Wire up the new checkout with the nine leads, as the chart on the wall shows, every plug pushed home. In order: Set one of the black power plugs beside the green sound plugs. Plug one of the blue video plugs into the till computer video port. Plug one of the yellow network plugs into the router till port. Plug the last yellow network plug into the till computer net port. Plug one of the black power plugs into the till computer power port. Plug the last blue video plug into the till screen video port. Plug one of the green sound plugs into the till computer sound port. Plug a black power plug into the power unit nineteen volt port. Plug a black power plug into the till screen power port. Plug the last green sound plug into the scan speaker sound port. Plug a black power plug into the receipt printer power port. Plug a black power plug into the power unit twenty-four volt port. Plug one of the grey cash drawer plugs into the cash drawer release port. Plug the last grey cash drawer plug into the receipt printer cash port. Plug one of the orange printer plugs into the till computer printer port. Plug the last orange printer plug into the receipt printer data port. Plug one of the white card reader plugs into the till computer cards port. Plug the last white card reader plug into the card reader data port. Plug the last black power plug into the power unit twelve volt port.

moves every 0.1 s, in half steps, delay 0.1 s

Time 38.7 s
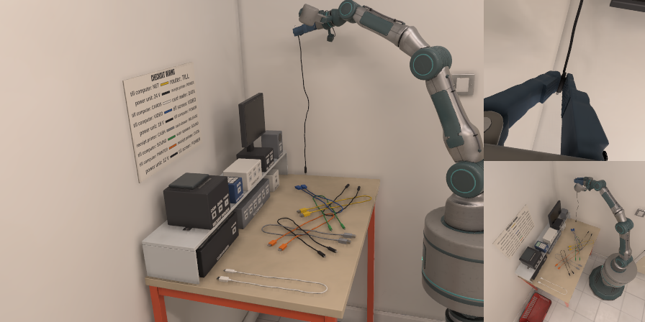C518 R558529748423528558440500420008e660557646

R515574510490494485500
R523582497487492482500
R536580485487492482500
R545578477487490479500
R552574472487490479500
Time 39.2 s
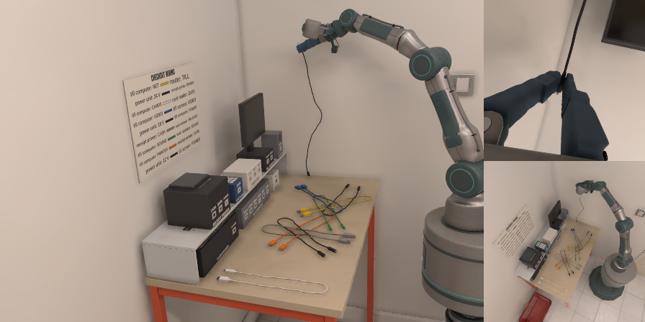C518 R565552749425546548446500416008e665555645

R555574471487490479500
R556576469487490479500
R556574469488490477500
R558572470489490478500
R558574470489490478500
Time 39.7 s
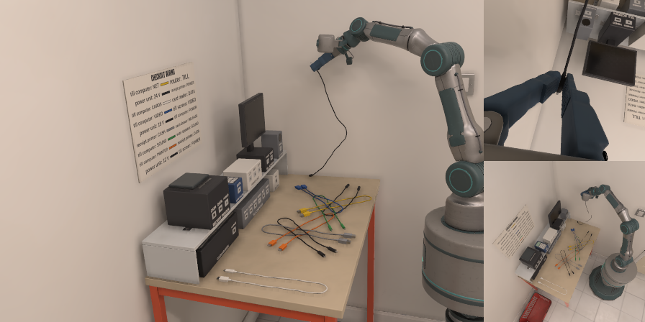C518 R579572742432563536454500411008e672552639

R558574470489490478500
R556574469488490477500
R556574469490488476500
R558572470490488476500
R554570468490486476500
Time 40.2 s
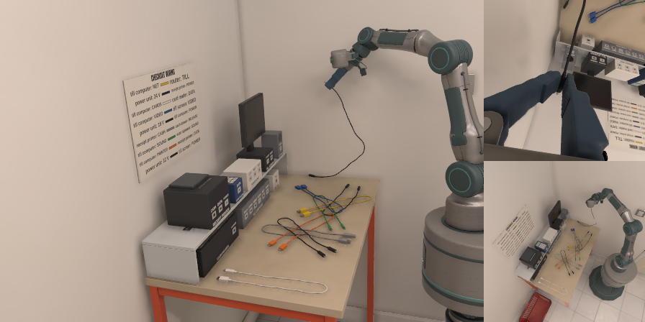C518 R593590735441577525462500408008e676551636

R551570466490480476500
R545568461490470476500
R539566458490460476500
R531564453492452477500
R528562449493444476500
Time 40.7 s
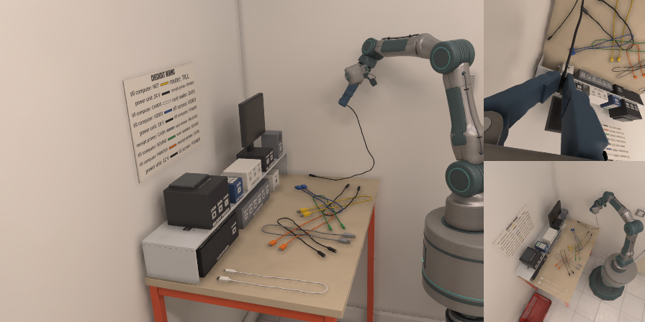C518 R604609726454589505487499401008e675551638

R527560447496440475500
R526558448498440474500
R525558450501438473500
R526558453503438474500
R526560453505440475500
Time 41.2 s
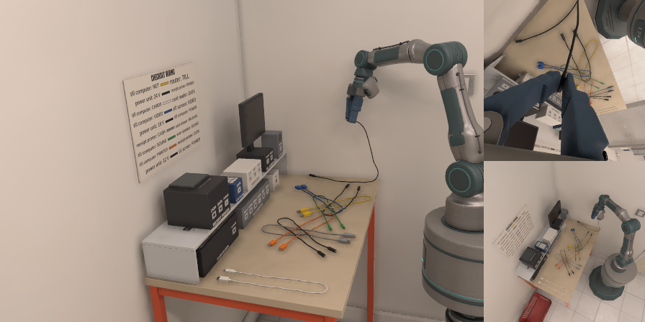C518 R612627713482597484545493411008e671553642

R526560453506442476500
R518560451507448479500
R512562449504454480500
R503564445501462482500
R496566441498468483500
